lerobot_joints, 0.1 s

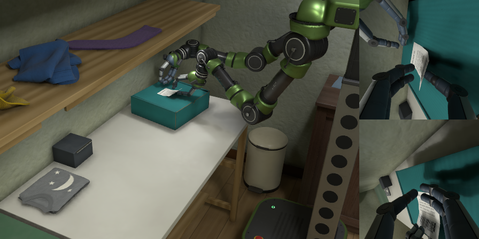R joints -1 41 54 81 -69 98, 776 -17 139, 24 64 -73, -26 -68 -69, 4, tips 0 -11 146, 12 10 147, -12 10 147. L joints -24 22 98 -6 -108 26, 668 30 132, 80 5 -59, -59 -5 -80, 17, tips 0 17 144, 12 -17 146, -12 -17 146. Torso joints 557. Base. Camera -144 1739 1040, 37 -79 -49, -90 -44 3
{"right_j1.pos": -1.1, "right_j2.pos": 41.4, "right_j3.pos": 53.6, "right_j4.pos": 80.9, "right_j5.pos": -69.0, "right_j6.pos": 98.1, "right_grip.pos": 3, "right_thumb_x.pos": 0.0, "right_thumb_y.pos": -11.0, "right_thumb_z.pos": 145.6, "right_index_x.pos": 11.5, "right_index_y.pos": 10.2, "right_index_z.pos": 146.9, "right_middle_x.pos": -11.5, "right_middle_y.pos": 9.6, "right_middle_z.pos": 146.9, "left_j1.pos": -24.0, "left_j2.pos": 21.7, "left_j3.pos": 98.4, "left_j4.pos": -6.4, "left_j5.pos": -107.7, "left_j6.pos": 25.5, "left_grip.pos": 14, "left_thumb_x.pos": 0.0, "left_thumb_y.pos": 17.1, "left_thumb_z.pos": 143.9, "left_index_x.pos": 11.5, "left_index_y.pos": -17.2, "left_index_z.pos": 145.7, "left_middle_x.pos": -11.5, "left_middle_y.pos": -17.0, "left_middle_z.pos": 145.6, "t1.pos": 556.8, "forward.pos": 0.0, "left.pos": 0.0, "turn_left.pos": 0.0}

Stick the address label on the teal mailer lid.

{"right_j1.pos": 0.4, "right_j2.pos": 42.4, "right_j3.pos": 50.6, "right_j4.pos": 85.8, "right_j5.pos": -76.8, "right_j6.pos": 93.6, "right_grip.pos": 3, "right_thumb_x.pos": 0.0, "right_thumb_y.pos": -11.2, "right_thumb_z.pos": 145.7, "right_index_x.pos": 11.5, "right_index_y.pos": 10.1, "right_index_z.pos": 147.0, "right_middle_x.pos": -11.5, "right_middle_y.pos": 9.5, "right_middle_z.pos": 146.9, "left_j1.pos": -24.5, "left_j2.pos": 20.9, "left_j3.pos": 98.8, "left_j4.pos": -7.3, "left_j5.pos": -106.5, "left_j6.pos": 25.7, "left_grip.pos": 20, "left_thumb_x.pos": 0.0, "left_thumb_y.pos": 23.1, "left_thumb_z.pos": 145.9, "left_index_x.pos": 11.5, "left_index_y.pos": -20.3, "left_index_z.pos": 146.2, "left_middle_x.pos": -11.5, "left_middle_y.pos": -20.2, "left_middle_z.pos": 146.1, "t1.pos": 556.9, "forward.pos": -0.1, "left.pos": -0.1, "turn_left.pos": 0.0}
